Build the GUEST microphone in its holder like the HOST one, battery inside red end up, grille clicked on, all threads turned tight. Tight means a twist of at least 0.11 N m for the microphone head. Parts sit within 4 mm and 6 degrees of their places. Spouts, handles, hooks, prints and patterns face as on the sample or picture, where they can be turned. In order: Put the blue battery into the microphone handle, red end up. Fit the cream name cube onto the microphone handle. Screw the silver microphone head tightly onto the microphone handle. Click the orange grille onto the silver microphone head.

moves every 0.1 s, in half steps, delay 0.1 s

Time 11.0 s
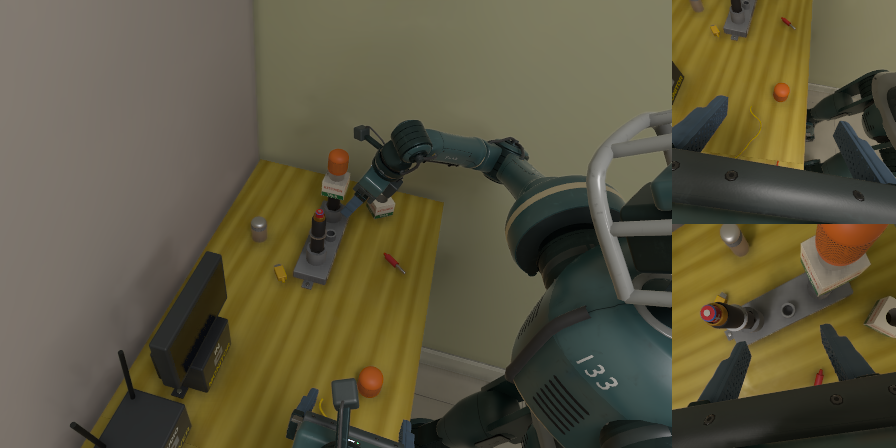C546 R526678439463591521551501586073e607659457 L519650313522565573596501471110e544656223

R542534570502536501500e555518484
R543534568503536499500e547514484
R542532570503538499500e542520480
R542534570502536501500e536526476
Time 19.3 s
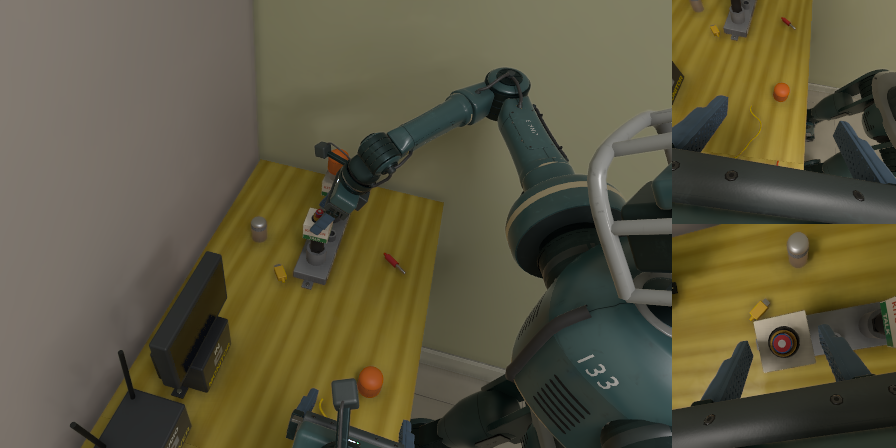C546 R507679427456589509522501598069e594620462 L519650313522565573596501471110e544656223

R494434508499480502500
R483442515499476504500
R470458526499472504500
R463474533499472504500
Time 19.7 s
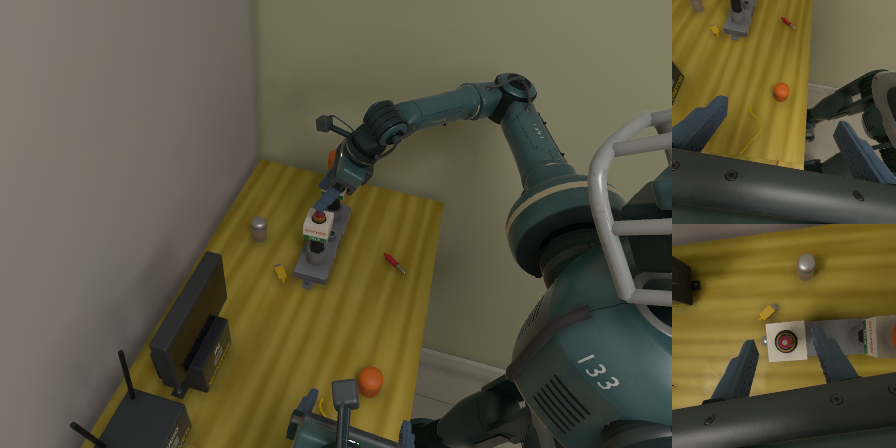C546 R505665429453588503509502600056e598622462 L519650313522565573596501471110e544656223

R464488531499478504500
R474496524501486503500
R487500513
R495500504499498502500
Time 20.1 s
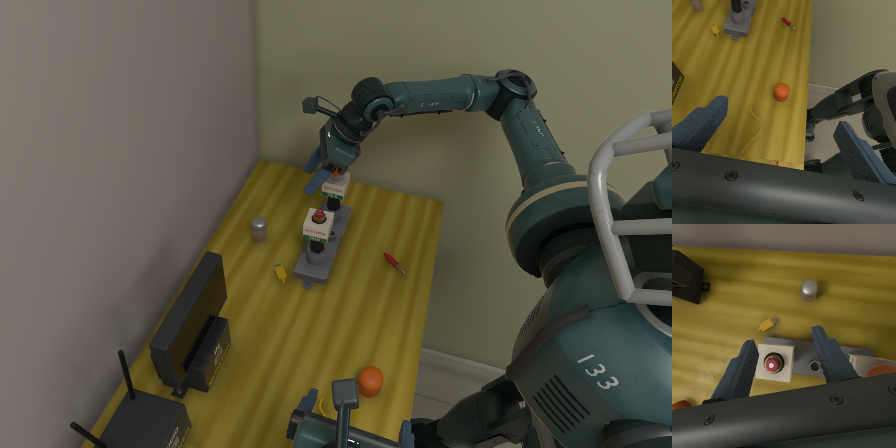C546 R499662435451587495493502600056e597620462 L519650313522565573596501471110e544656223

hold
hold
hold
hold
R503500499
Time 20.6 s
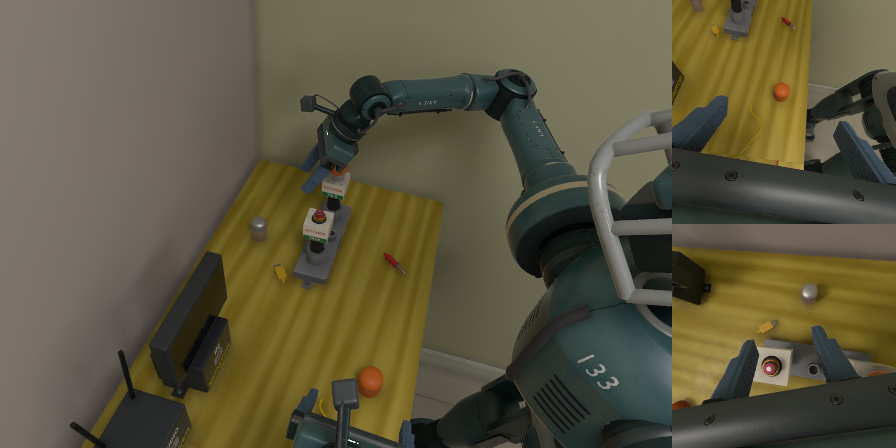C546 R498662436450587494491502600056e596620462 L519650313522565573596501471110e544656222

R504502501500502500500
R505502503500504500500
R507502504498504499500
R509504504497504498500
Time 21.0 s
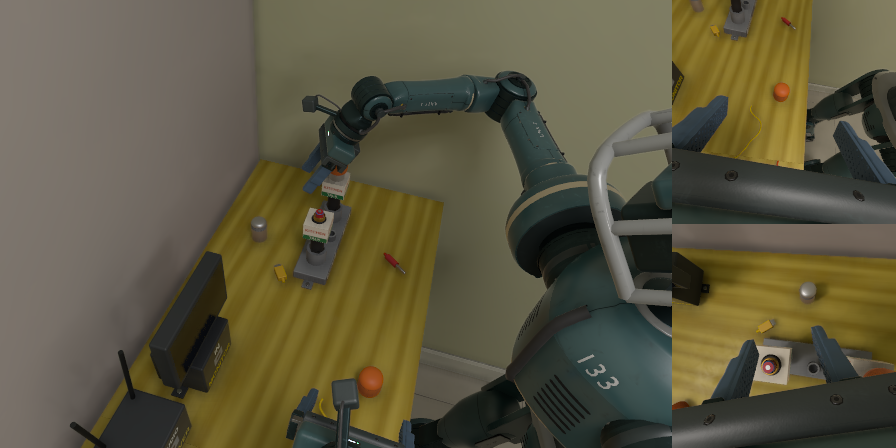C546 R499662436450587494493503600056e597621462 L519650313522565573596501471110e544656222

R511504502496506499500e507506500
R512504501496506499500e512504501
R511504498496506499500
R512508496496506499500
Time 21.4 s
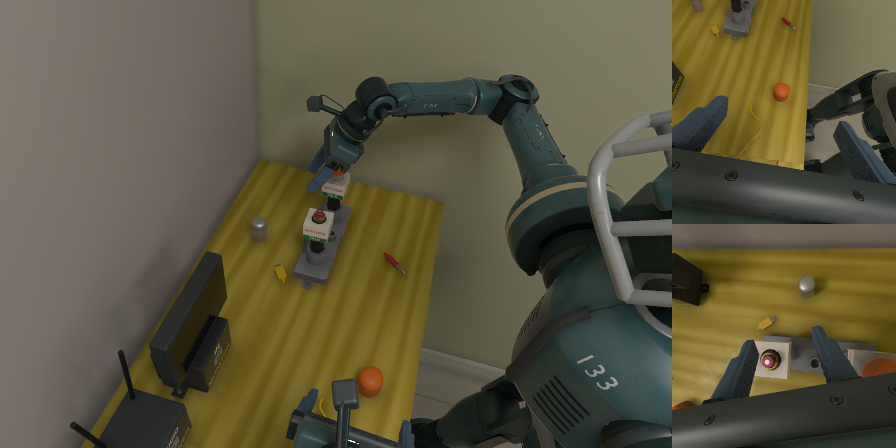C546 R501663437451587494497506600056e599623462 L519650313522565573596501471110e544656223

R512510493494506498500e506518502 Le501500498
R510508490494506498500e504508501
R509506487494506498500e501516503
R508510481492504497500e502524501
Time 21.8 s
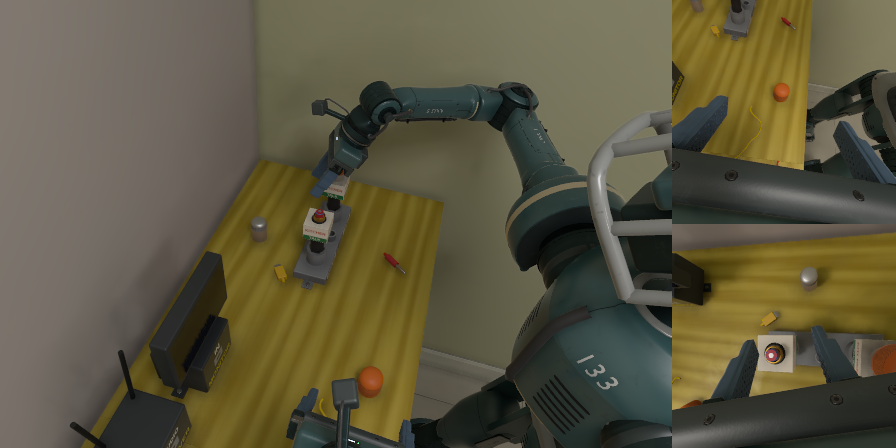C546 R503665435451587492502510599056e600627463 L519650313522565573596501471110e544656223

R506510477492502497500e496524499 Le500502500
R503508471494502498500e492524502
R502504465493502500500e488524499
R501504462494500498500e486524500
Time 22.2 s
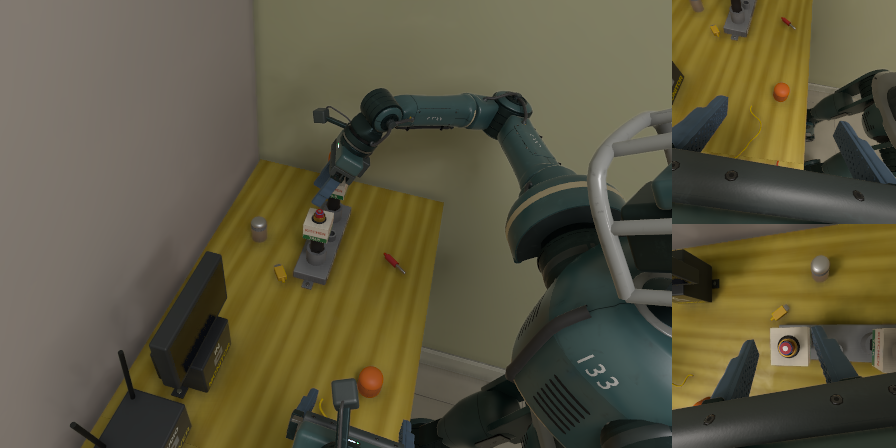C546 R504666429452587488504515599056e599632463 L519650313522565573596501471110e544656223

R499502458496498499500e479522498
R497498454496496499500e473514496
R497498452496496499500e473514496
R497496452498494499500e467510495
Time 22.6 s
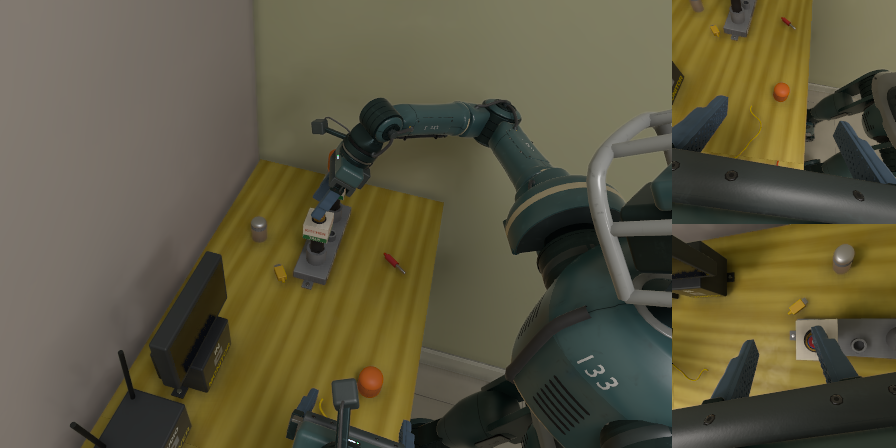C546 R504666419453587484502519598056e595637462 L519650313522565573596501471110e544656223

R497494452500494500500e467506495
R495490453502494501500e466500494
R499488456503494502500e468498493
R499488458506494502500e468494493
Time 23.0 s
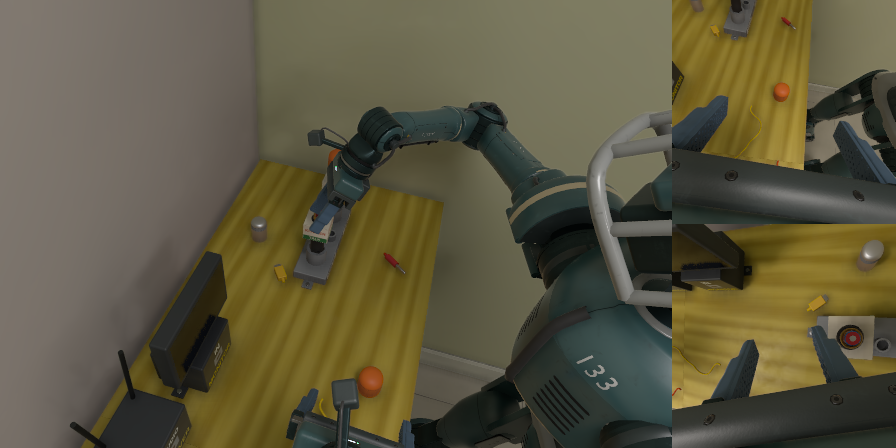C546 R503665410454587483498519598056e588638461 L519650313522565573596501471110e544656223

R501488460506494502500e468488493
R499486463506494502500e468486493
R500486468506494502500e471484493
R502486472508496503500e474482492
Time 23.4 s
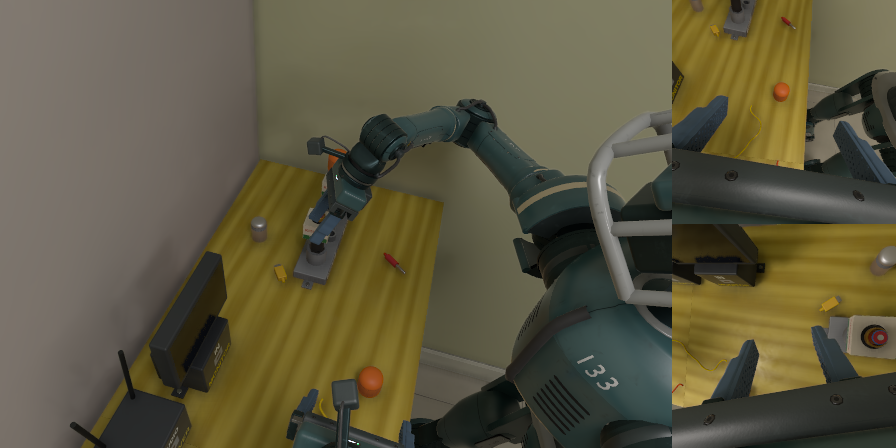C546 R503662400453587485493514599056e581636460 L519650313522565573596501471110e544656223

R502486475509496501500e474478492
R502488479509496501500e479478495
R501490484508498503500e483484496
R502490487508498503500e486484495 Le500504500
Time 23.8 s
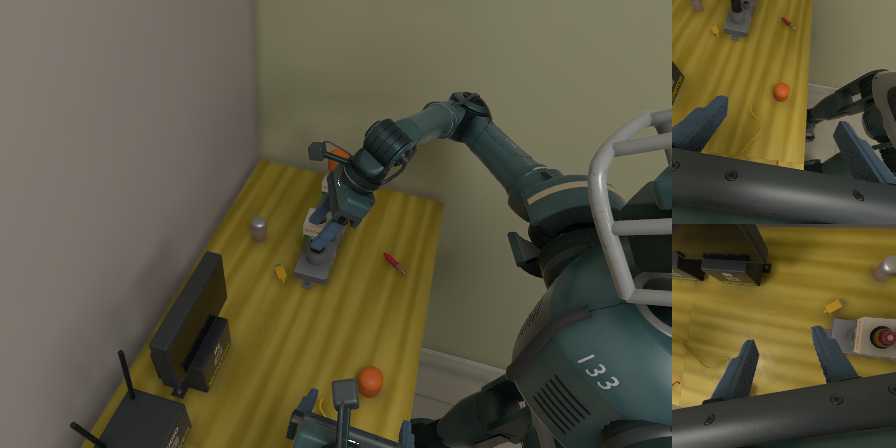C546 R504660396453587489490508599056e576632458 L519650313522565573596501471110e544656223

R502490489508498503500e489482495
R503492492506500502500e491486496
R502494494504500501500e492490497
R501496496503500502500e495490497
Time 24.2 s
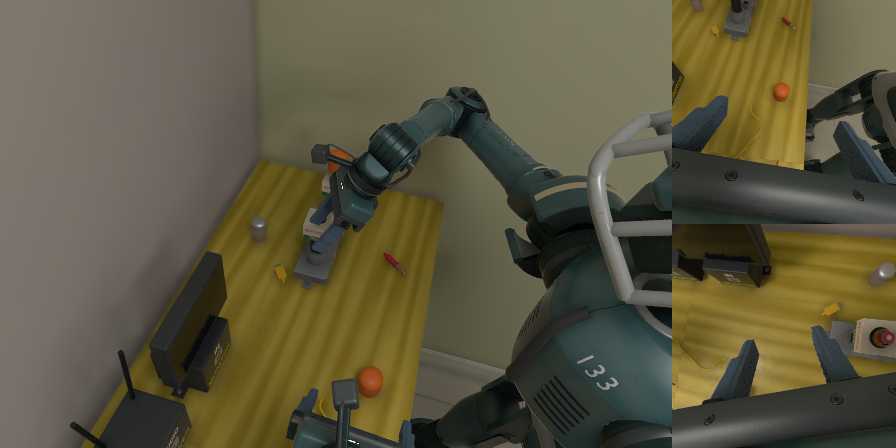C546 R504658394451587493489502599056e573628457 L519650313522565573596501471110e544657223

hold
hold
hold
R499500502501498498500
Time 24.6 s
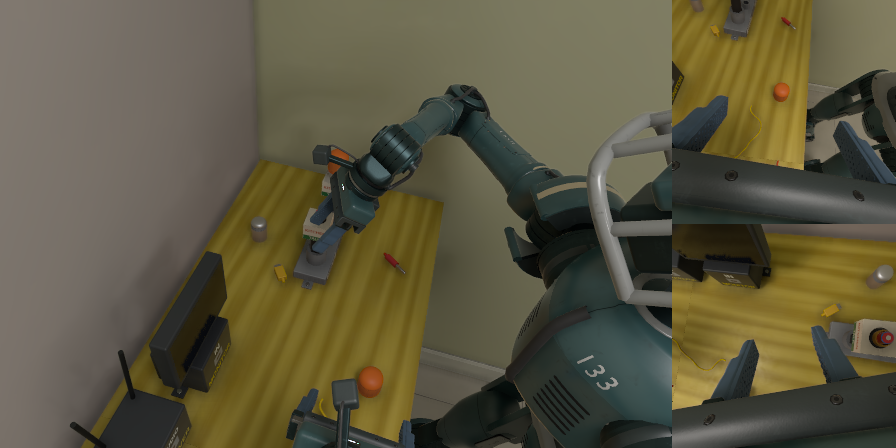C546 R504657393450586495490500599056e573627457 L519650313522565573596501471110e544657223

R496504507502494497500
R490510515502490497500
R484520528506480495500
R477528538508472491500
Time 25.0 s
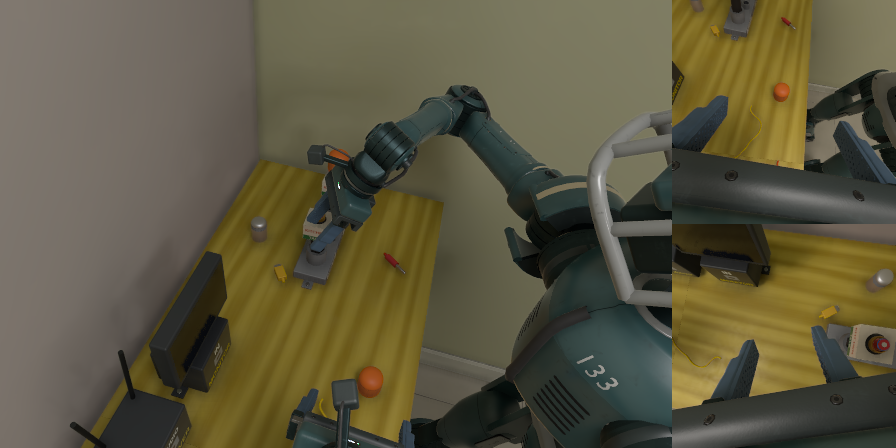C546 R503659395452588493483499599056e573627457 L519650313522565573596501471110e544656223

R471530543510470490500
R470532547510468490500
R470532547510466490500
R472534549510466490500
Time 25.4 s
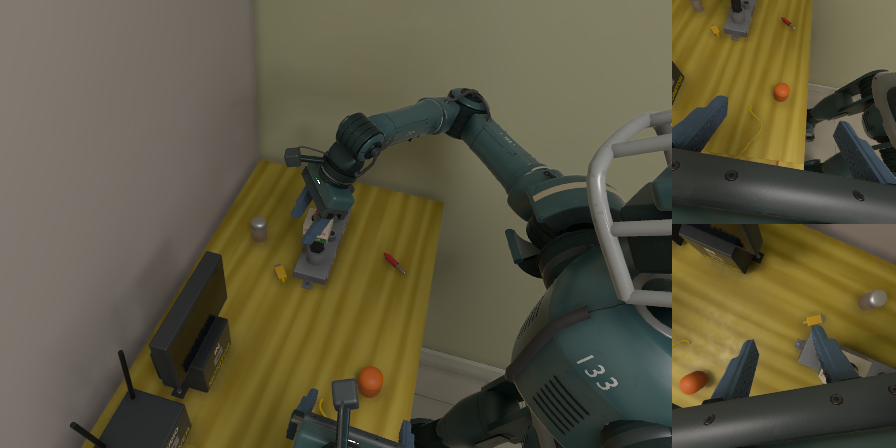C546 R496665405461592489461494592056e575629458 L519650313522565573596501471110e544657223

R471532546511466491500
R470532547512466489500
R470532547511466488500
R471532550510466490500
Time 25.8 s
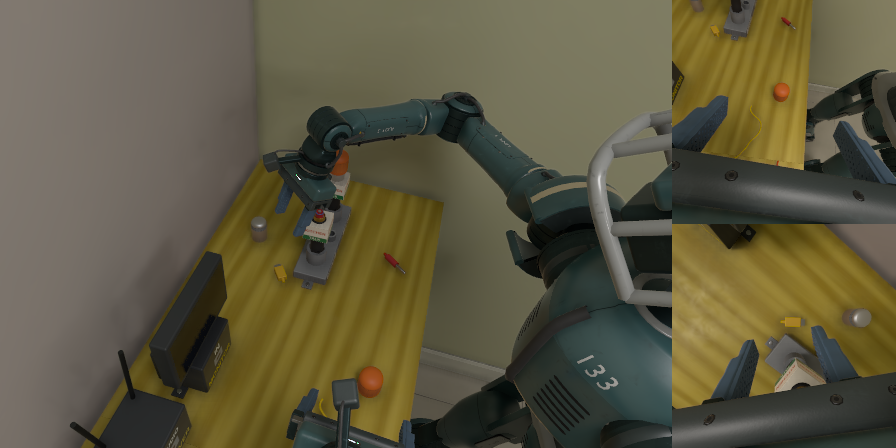C546 R491672414470595488441491580056e572631457 L519650313521565573596501471110e544657223

R471532550511466491500
R471532550512466489500
R470532547511466488500
R470532547510466490500
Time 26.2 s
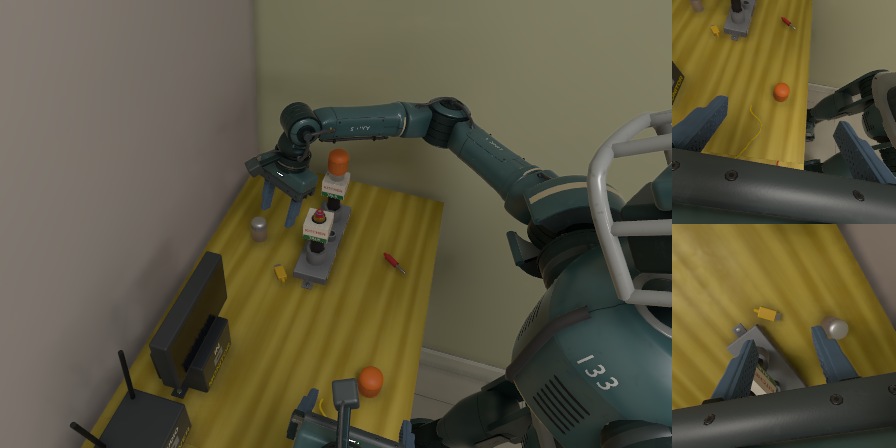C546 R484680426483598490420492559056e566633454 L519650313521565573596501471110e544656223

R471532550511466491500
R471532550511466491500
R470536547511468491500
R472540549511468491500
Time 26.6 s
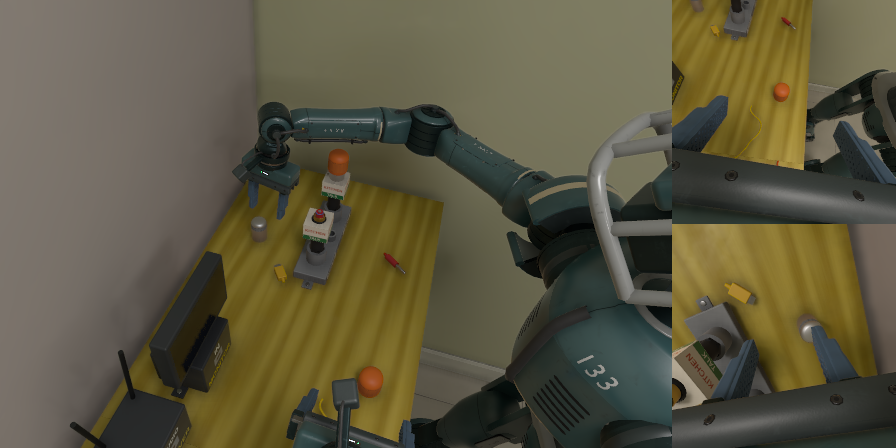C546 R477687437493600494407495537056e557634448 L519650313521565573596501471110e544656223

R475550544508472491500
R479556534507478493500
R488548521505486496500
R493534510503494499500
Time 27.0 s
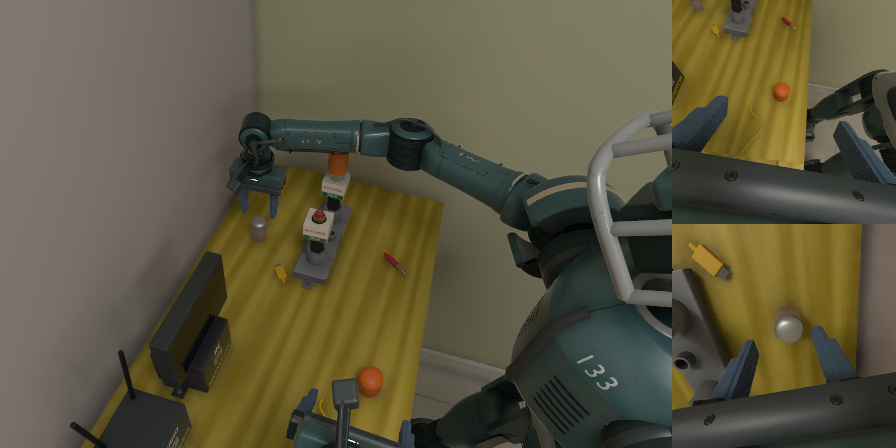C546 R472698445500600500402500518056e548637439 L519650313521565573596501471110e544656223

R497518505502498501500
hold
R500500500
hold
R500502500
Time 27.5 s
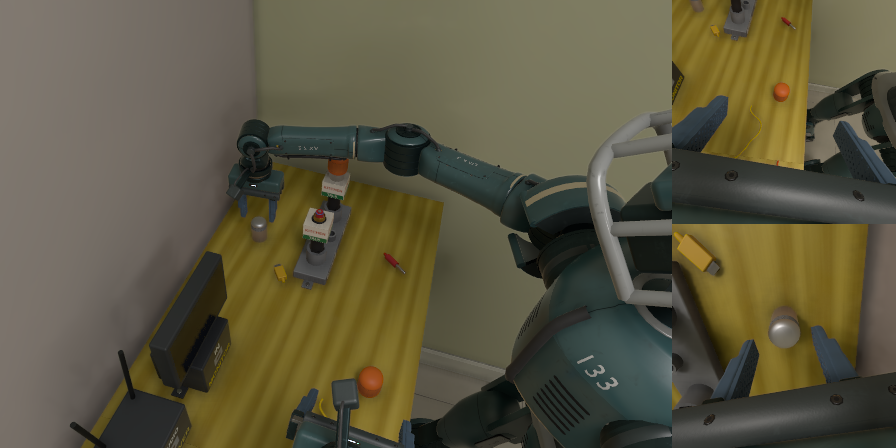C546 R472701446500600501401500517056e546639438 L519650313522565573596501471110e544656223

R500512500
R502526501
R501540503
R501546503500502500475
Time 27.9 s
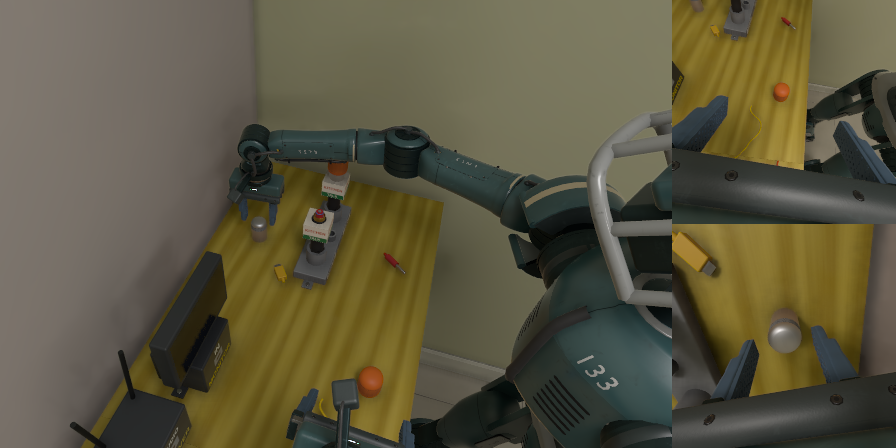C546 R472705446500600501401500517056e546640437 L519650313522565573596501471110e544657223

R499536502
R500520500
R500508500
hold
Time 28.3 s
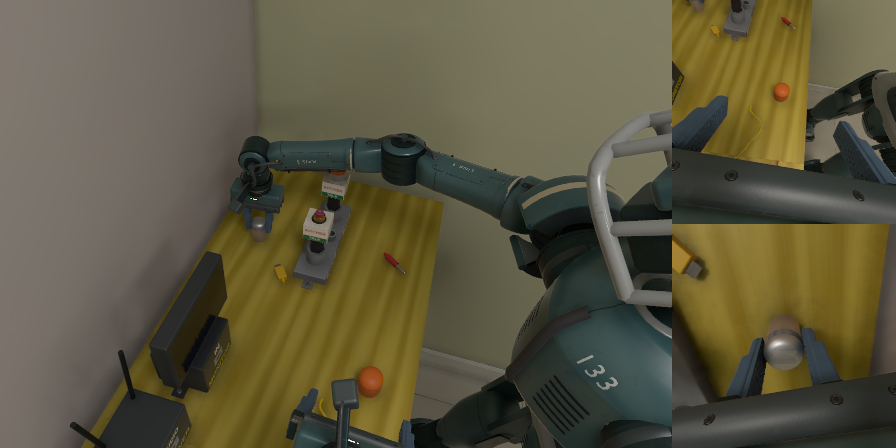C546 R472711447500600501402500517036e545643436 L519650313522565573596501471110e544656223

R500502500
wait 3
R500490500
R503474499500498500500
R508448496500492500500
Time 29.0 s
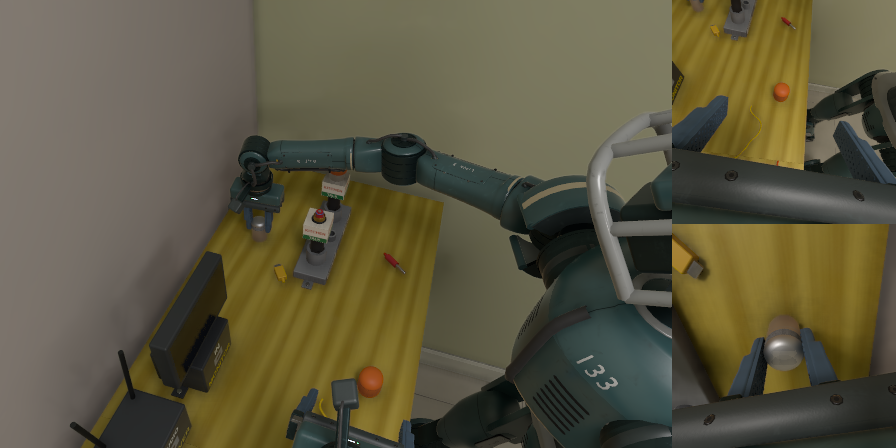C546 R472710447500600501402500517035e545643436 L519650313522565573596501471110e544657223

R516426491500484500500
R526412486500476500500e532454539
R535406480500470500500
R540408477500466500500
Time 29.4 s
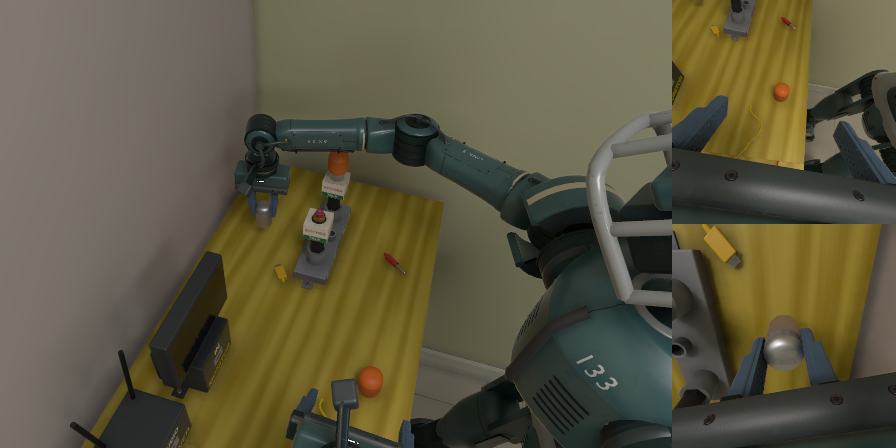C546 R476694444499600501400499503035e550636442 L519650313522565573596501471110e544657223

R543410476498464499500
R547416474499462497500
R551424472499462497500
R556434468500462500500
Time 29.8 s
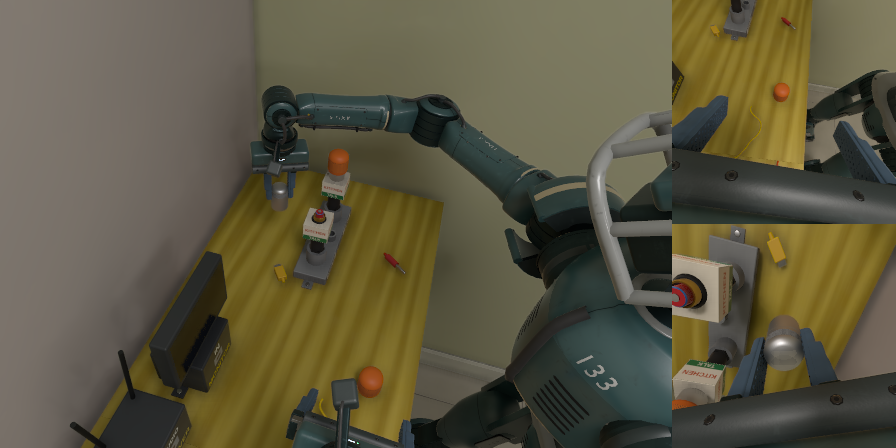C546 R484678440500600501402500480035e559629449 L519650313522565573596501471110e544657223

R561446464500464500500
R567462461498466499500
R566474463498468499500
R554486471498474499500
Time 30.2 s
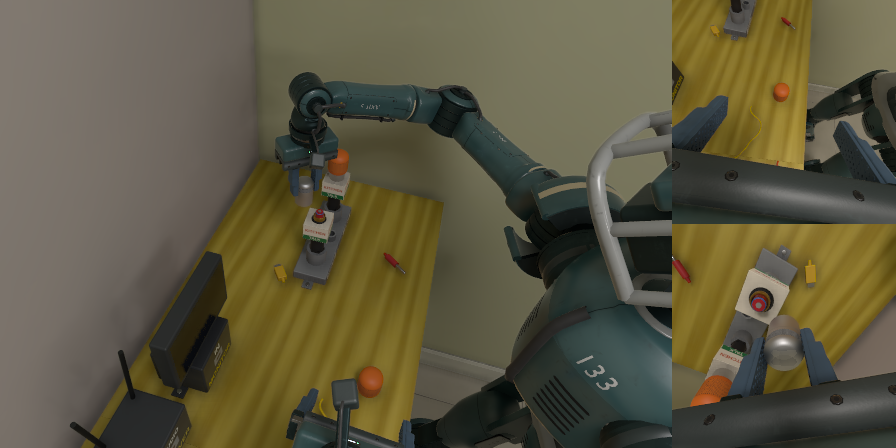C546 R499665431499600501412500452035e568626455 L519650313522565573596501471110e544657223

R536494479498484499500
R518498488501492498500
hold
hold
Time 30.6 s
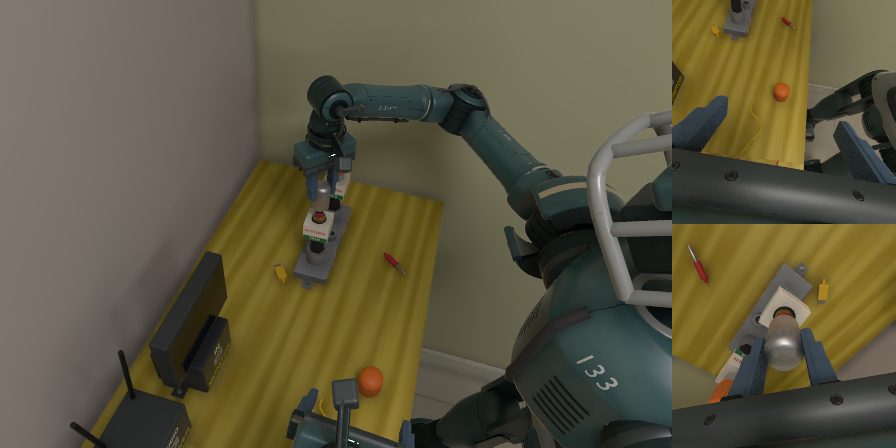C546 R506664427500600501418500442035e573627457 L519650313522565573596501471110e544657223

hold
R500508500498500499500
R500516500
R500524500
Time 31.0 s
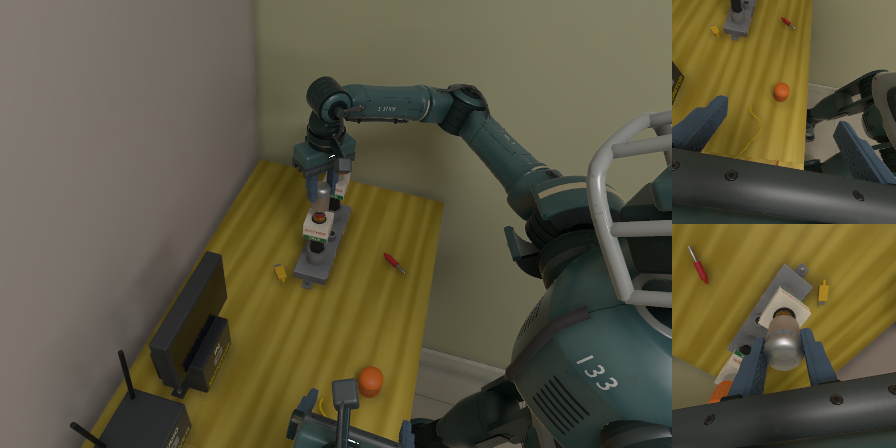C546 R506665427500600501418500442035e573627457 L519650313522565573596501471110e544657223

R500530500497500501500
R500528500
R502522501
R500514500
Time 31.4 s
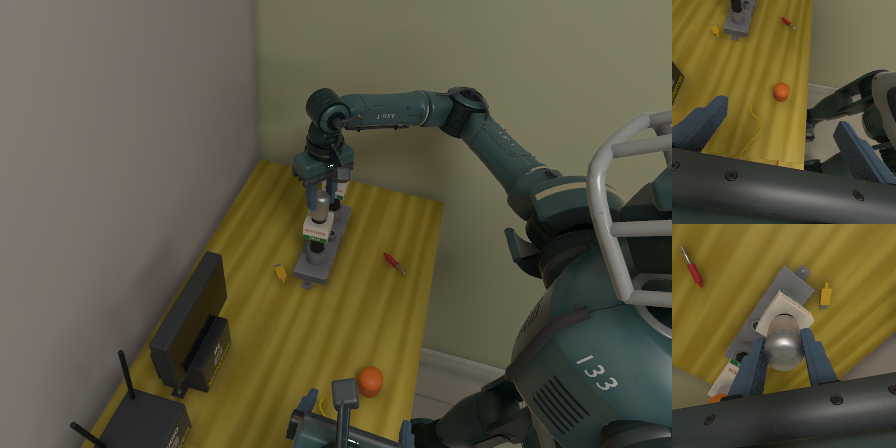C546 R506671427500600499418500442035e574629457 L519650313522565573596501471110e544657223

R500508500
R500508500
hold
hold
R499508502500524500500
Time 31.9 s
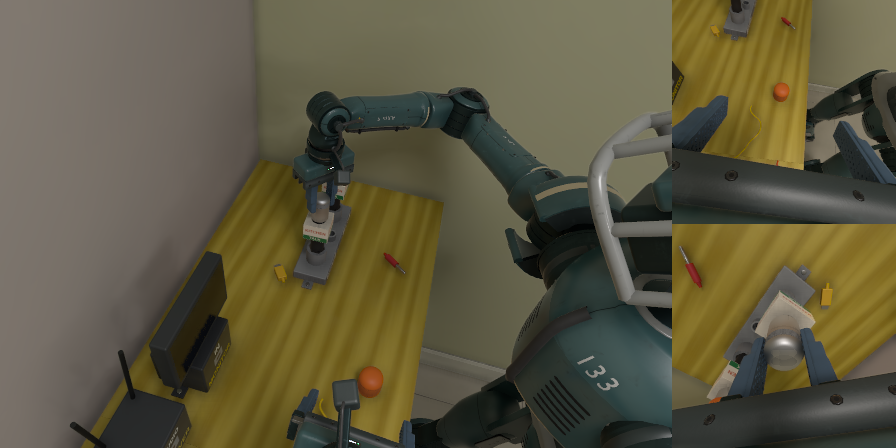C546 R506672427500600500418500442035e575629458 L519650313521565573596501471110e544657223

R499508502500550500500
R499508502501578498500
R500508500501600498500e498498499
R500508500501612498500e500496500
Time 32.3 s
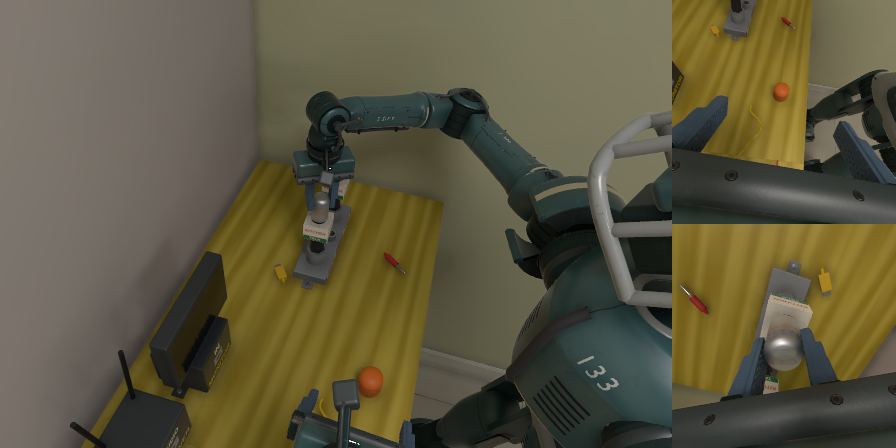C546 R506672427500600500402500482035e574629457 L519650313521565573596501471110e544657223

R499508502501614498500e500498500
R499508502501614498500e498498499
R500508500501612498500
R502506501501612498500
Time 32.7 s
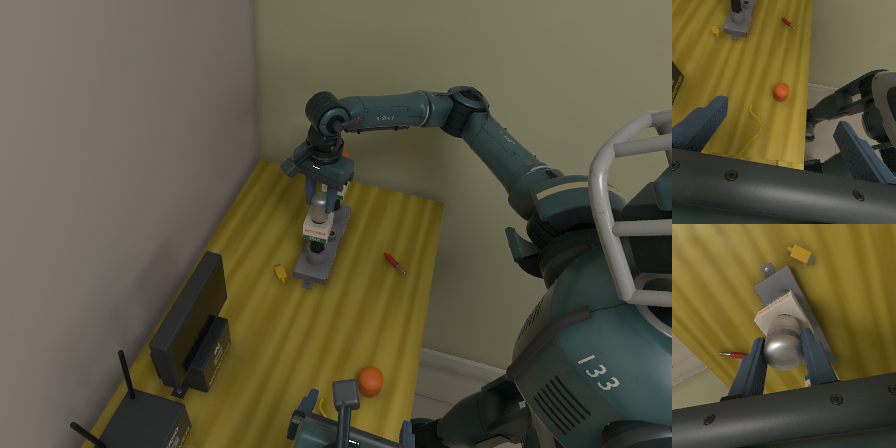C546 R506672427500600500420500560035e574628457 L519650313522565573596501471110e544656223

R502506501501614498500
R500506500501614498500
R500506500501612498500
R500506500501612498500
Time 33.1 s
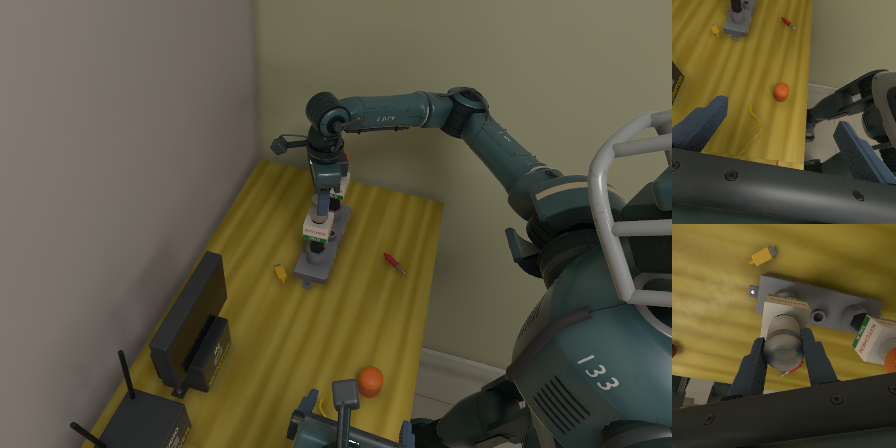C546 R506672427500600500491500600035e574629457 L519650313521565573596501471110e544656223

R500506500501614498500e503494499
R500506500499612497500
R502506501498612499500
R500506500501612498500
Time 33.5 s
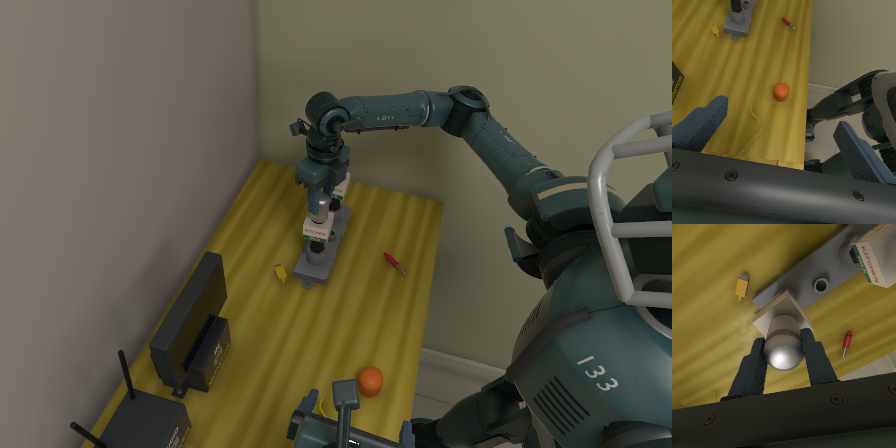C546 R506672427500600500560500580035e574628457 L519650313521565573596501471110e544657223

R500506500501614498500
R500506500501612498500
R500506500500614500500
R500506500500612500500e500498500
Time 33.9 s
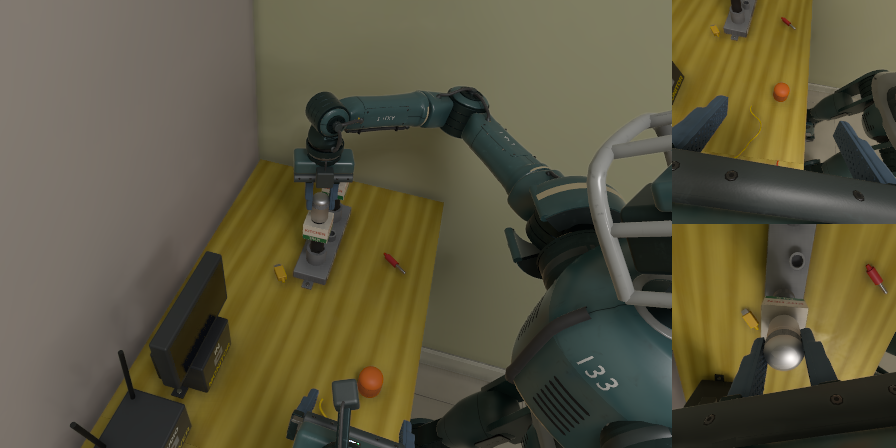C546 R506672427500600499600500499035e574628457 L519650313521565573596501471110e544657223

R500506500499608497500
R500506500499590497500
R500506500498566499512
R500506500500536500500
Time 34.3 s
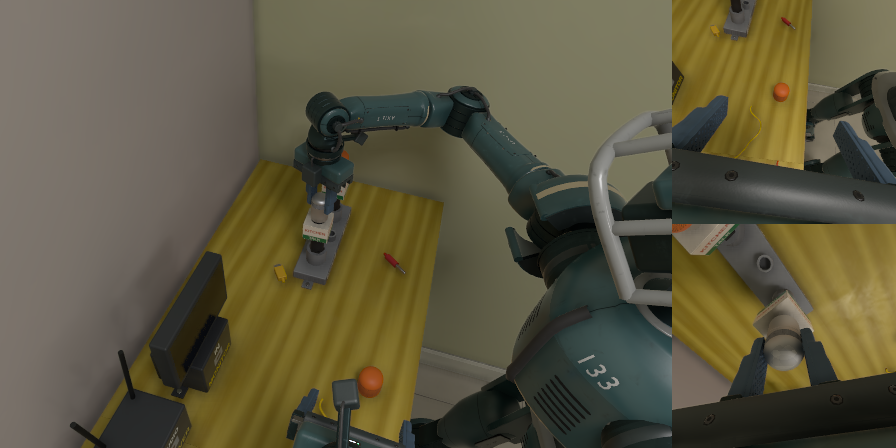C546 R506672427500600499579500438035e574628457 L519650313522565573596501471110e544656223

R500502500500512500500
hold
hold
hold
R500500500500478500500
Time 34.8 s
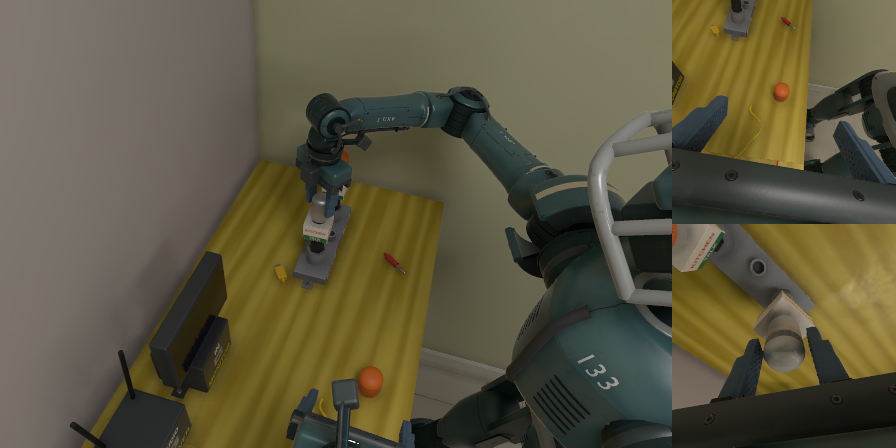C546 R506673427500600499567499426047e575628458 L519650313522565573596501471110e544656223

R500500500500450500500
R500500500500424500500
R500500500500402500500e498496499
R500500500500392500500
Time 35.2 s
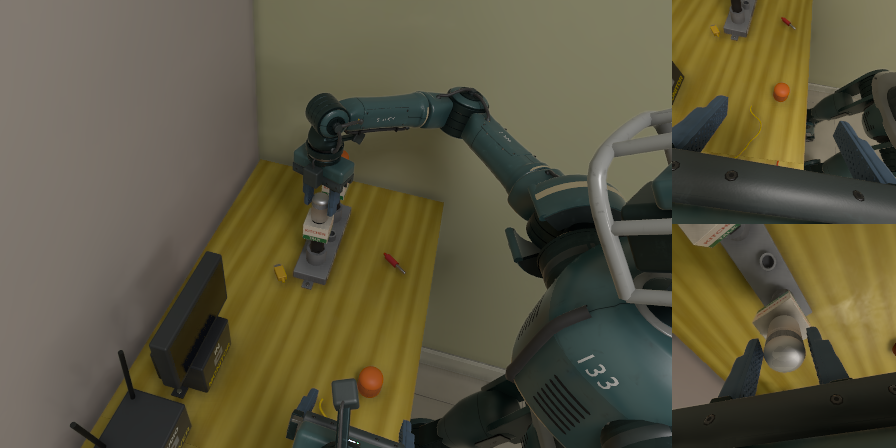C546 R506673427500600499588499453047e575629458 L519650313522565573596501471110e544656223

R500500500500390500500
R502502501500392500500
R500500500499392502500
R500500500499392502500
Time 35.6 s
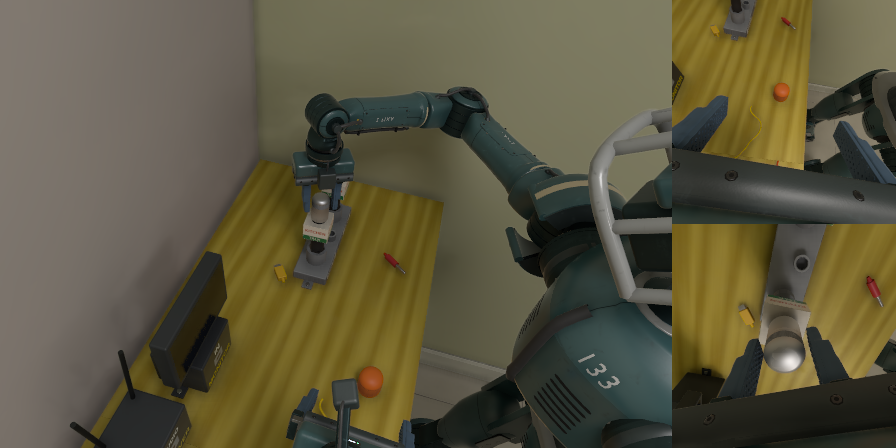C546 R506673427501600500595499532047e574629457 L519650313522565573596501471110e544656223

R500500500500390500500e499494497
R500500500500390500500
R500498500500390500500
R500500500500392500500
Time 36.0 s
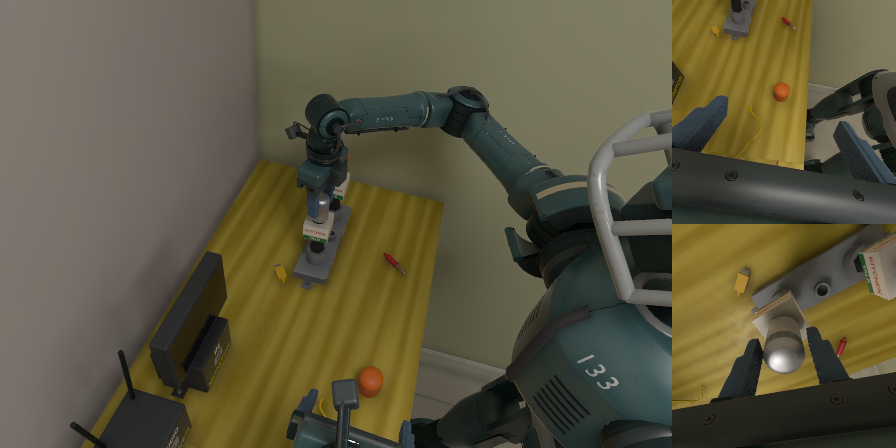C546 R506673427501600500542500591047e574628457 L519650313522565573596501471110e544656223

R500500500497390501500
R500500500497392501500
R499500502500390500500
R499500502500390500500e503494499
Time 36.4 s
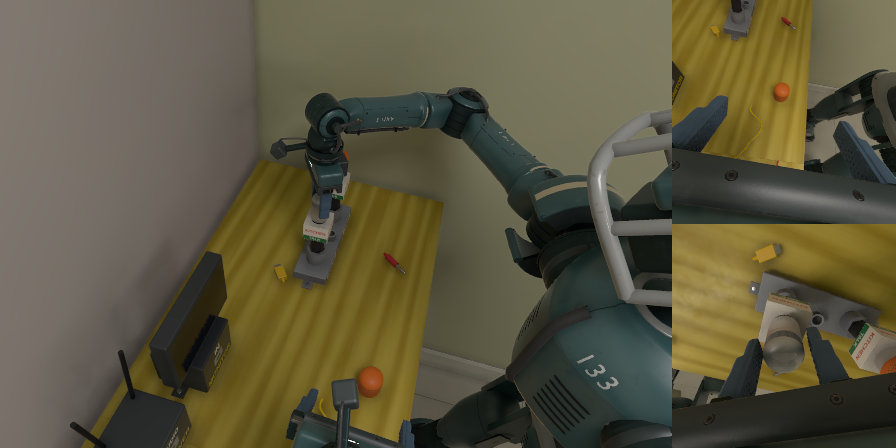C546 R506673427501600499463501593047e574629457 L519650313522565573596501471110e544656223

R500500500499392502500
R500500500499392502500
R500502500500390500500
R500500500500390500500
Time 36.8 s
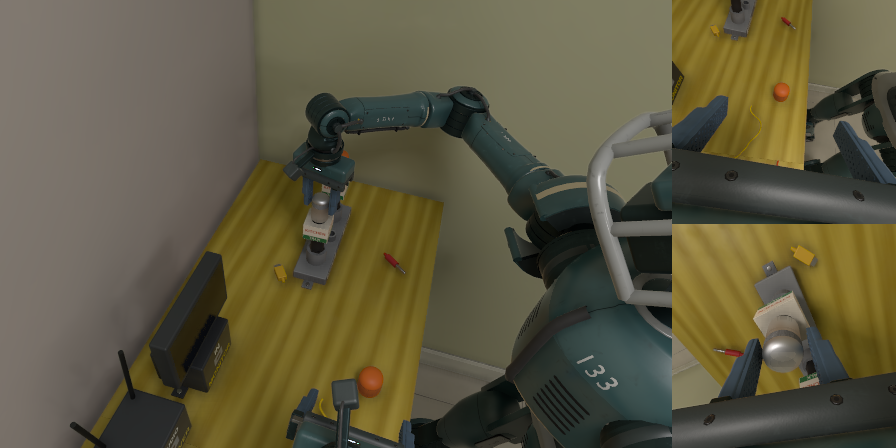C546 R506673427500600500407500536047e575628458 L519650313522565573596501471110e544657223

R500500500500390500500
R500500500500390500500
R500500500500390500500
R500500500497390501500e503494499
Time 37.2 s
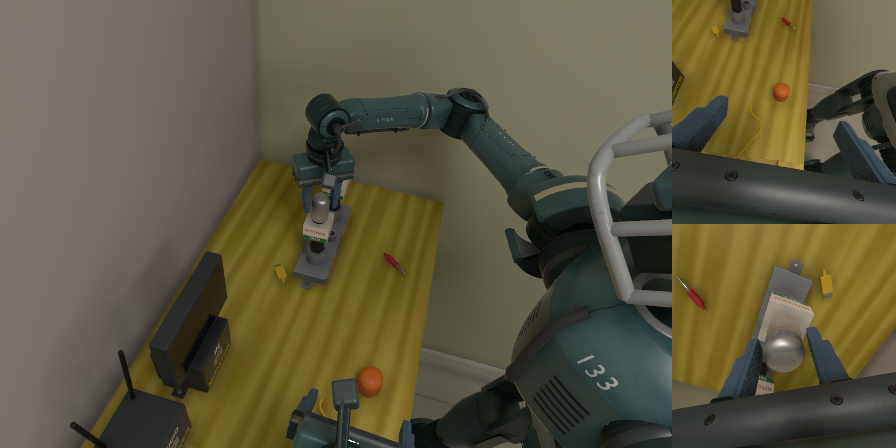C546 R506673427500600500410500457047e574629457 L519650313522565573596501471110e544656223

R500500500497396501500
R500500500500414500500
R500500500500436500485
R500500500500464500500
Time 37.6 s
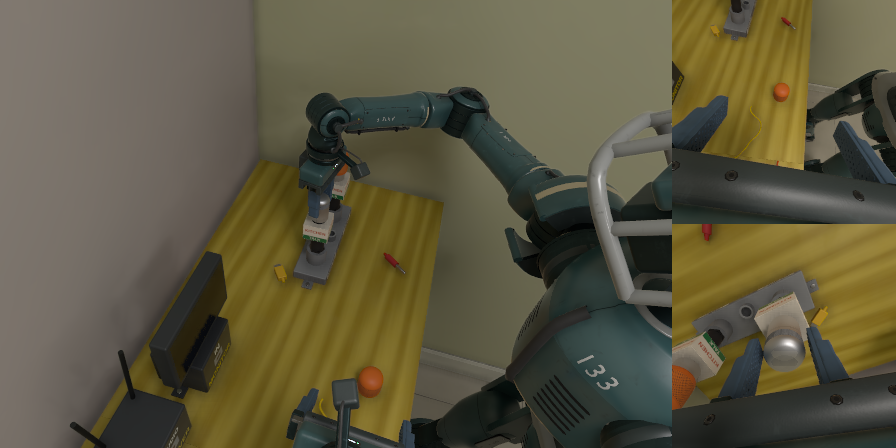C546 R506673427500600499463499407047e575629458 L519650313522565573596501471110e544656223

hold
hold
hold
hold
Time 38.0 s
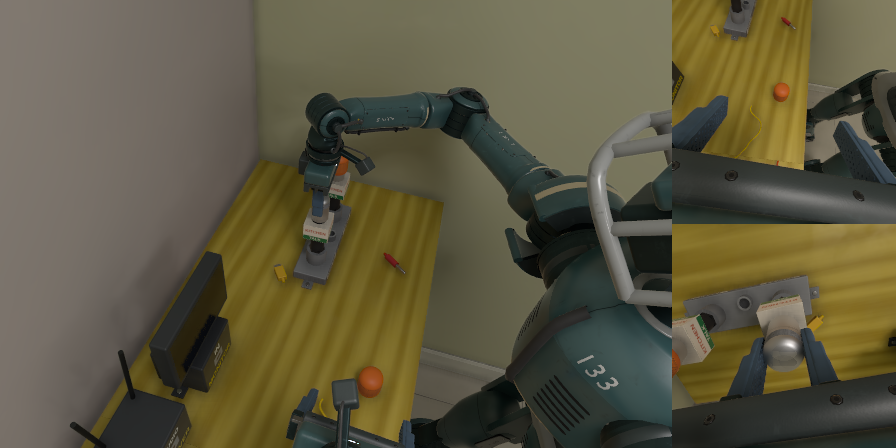C546 R506673427500600499478499402035e575629458 L519650313522565573596501471110e544656223

hold
R500500500500522500500
R500500500500548500500
R500500500501578498500
R500500500501598498500
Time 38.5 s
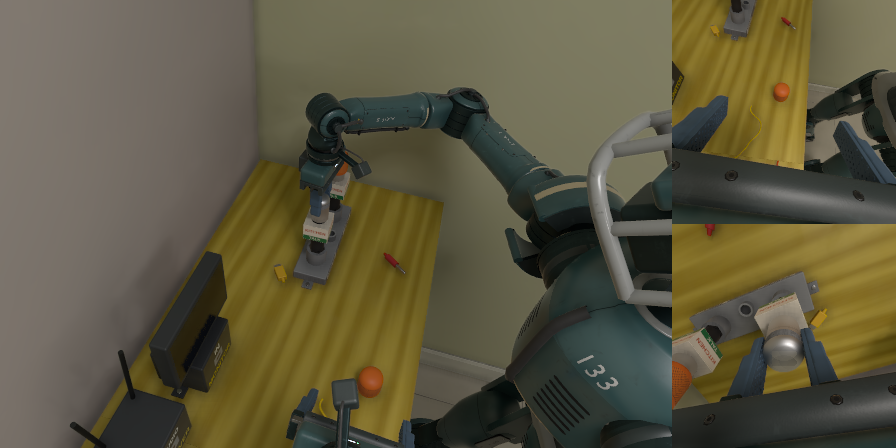C546 R506673427500600499462499408035e575629458 L519650313522565573596501471110e544656223

R500500500500606500500
R500500500500608500500e503492499
R500500500501610498500
R500500500501608498500
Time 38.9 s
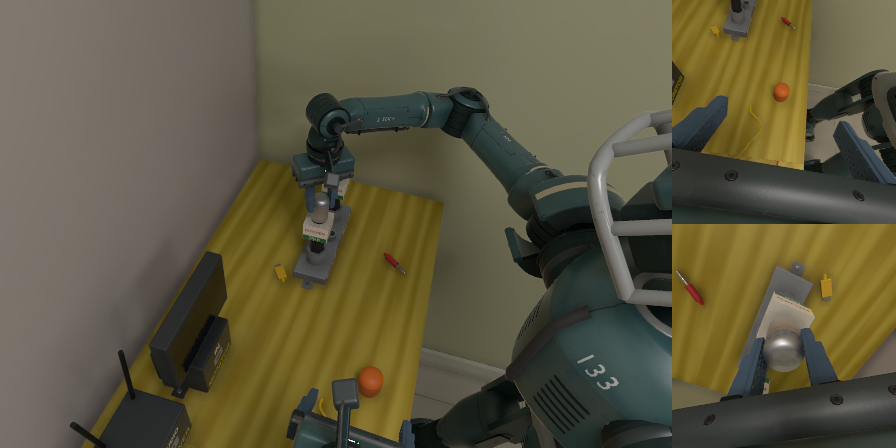C546 R506673427500600499408500461035e575629458 L519650313522565573596501471110e544656223

R501500498501610498500
R501500498501612498500
R500500500501608498500
R502500501500608500500
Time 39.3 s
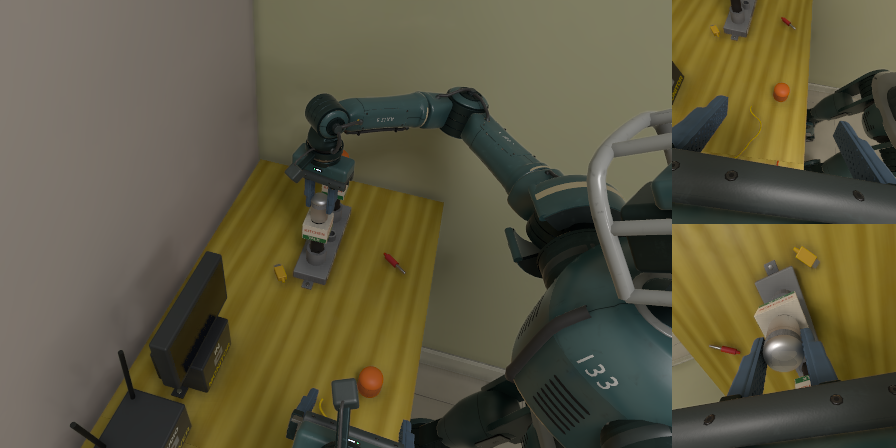C546 R506673427500600500413500549035e574629457 L519650313522565573596501471110e544656223

R502500501500610500500
R500500500501610498500
R500500500501608498500e497494498
R501500498501610498500
